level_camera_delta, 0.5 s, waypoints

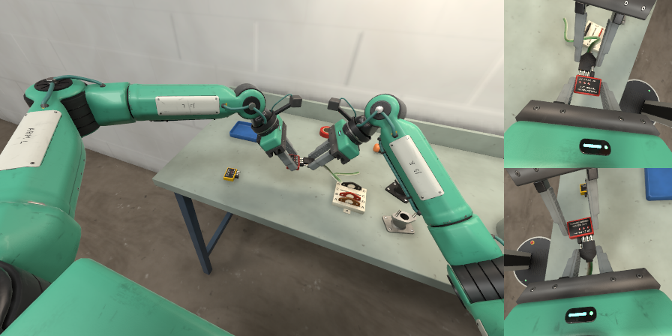R 173 422 471, -60 79 11, 17 -1 99, 32. L 113 419 473, 59 81 -8, -14 0 -99, 49. Camera 548, 0 69 72, 100 0 0

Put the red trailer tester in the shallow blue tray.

R496500500500500500491 L502500500500500500490
